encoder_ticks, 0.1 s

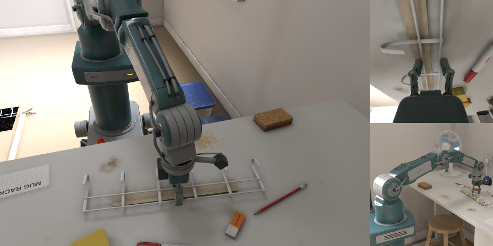R joints -14 70 45 0 66 108, 695 165 32, -1 0 -100, 100 -8 -1, 37. Camera 1046 83 534, -75 20 -63, 23 97 3
1893,2842,2560,2051,2793,3277,37

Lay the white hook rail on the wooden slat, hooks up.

1895,2850,2560,2050,2785,3271,27
